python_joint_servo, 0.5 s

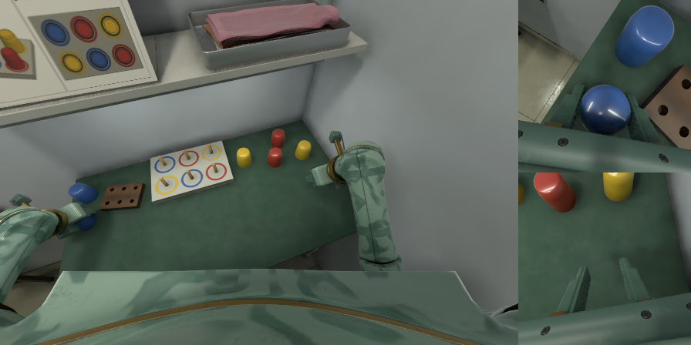R joints 7 6 -10 123 53 -124 37, 420 -180 101, 39 15 -91, 35 -94 0, 40. L joints -27 39 23 107 46 -72 58, 311 567 26, 39 33 -86, 63 -77 -1, 53. Torso joints 383. Base. Head 0 58. Camera 119 0 605, 53 0 -85, 0 -100 0
right.servo_j([0.118, 0.097, -0.172, 2.154, 0.924, -2.158, 0.653])
right.gripper.move(0.040)
left.servo_j([-0.467, 0.673, 0.408, 1.860, 0.797, -1.253, 1.005])
left.gripper.move(0.053)
torso.move(0.383)
base.move(0.000, 0.000, 0.000)
head.move(0.001, 1.012)

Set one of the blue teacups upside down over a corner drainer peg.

left.servo_j([-0.486, 0.691, 0.442, 1.907, 0.841, -1.307, 1.030])
left.gripper.move(0.049)
